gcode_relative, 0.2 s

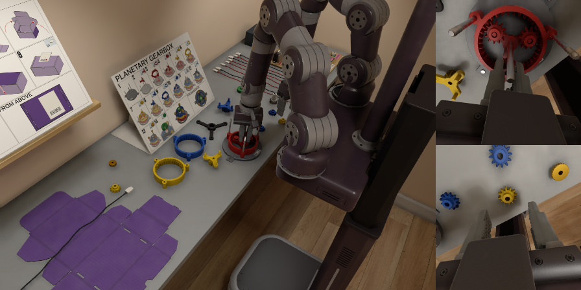R 274 -246 69, -1 0 -100, -37 -93 0, 56. L 320 1 70, 0 0 -100, -86 -51 0, 15. Base. Camera -106 932 948, 37 -64 -67, -83 -55 7

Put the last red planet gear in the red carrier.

T2 G91 G1 X0.5 Y1.5 Z-8.8 A0.1 B0.1 C-2.0 S8.2
